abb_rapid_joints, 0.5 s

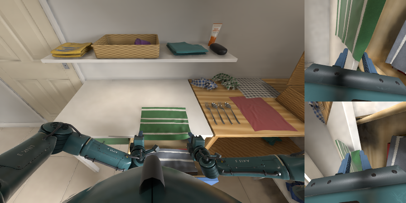R joints 46 53 -107 114 -29 -67 23, 426 -218 830, 87 1 -50, -50 -1 -87, 27. L joints 57 21 -119 104 -13 -88 28, 429 64 830, 87 1 -49, -49 -1 -87, 42. Torso joints 470. Base. Head 0 43. Camera 112 0 1403, 73 0 -68, 0 -100 0
T_ROB_R: MoveAbsJ [46.1,52.8,-106.7,113.8,-29.4,-67.4,22.9], vmax, fine, tool0;
T_ROB_R: g_MoveTo 27.2;
T_ROB_L: MoveAbsJ [56.7,20.9,-118.7,104.3,-12.8,-88.3,28.4], vmax, fine, tool0;
T_ROB_L: g_MoveTo 42.3;
Set_torso [469.6];
Set_base [0.0,0.0,0.0];
Set_head [0.0,43.0];

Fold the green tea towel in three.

T_ROB_R: MoveAbsJ [46.4,53.0,-108.1,114.6,-30.4,-68.7,23.8], vmax, fine, tool0;
T_ROB_R: g_MoveTo 0.2;
T_ROB_L: MoveAbsJ [56.4,21.0,-118.7,105.4,-13.1,-89.3,28.2], vmax, fine, tool0;
T_ROB_L: g_MoveTo 0.0;
Set_base [0.0,0.1,0.0];
Set_head [0.1,42.8];
